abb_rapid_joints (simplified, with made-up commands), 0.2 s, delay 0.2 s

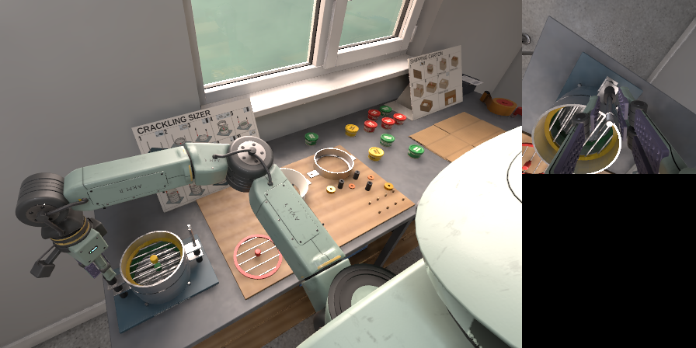R joints 1 109 -87 88 -71 94 -35, 612 386 152, 0 0 -100, 84 54 0, 25. Torso joints 603. Base. Camera 180 211 736, 64 -35 -69, -48 -88 0
MoveAbsJ [1.1,109.2,-86.6,87.6,-70.8,93.8,-35.1], v10, fine, tool0;
g_MoveTo 24.7;
Set_torso [602.7];
Set_base [0.0,0.0,0.0];

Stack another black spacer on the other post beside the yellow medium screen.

MoveAbsJ [5.1,114.3,-81.7,84.7,-66.4,99.9,-36.2], v300, fine, tool0;
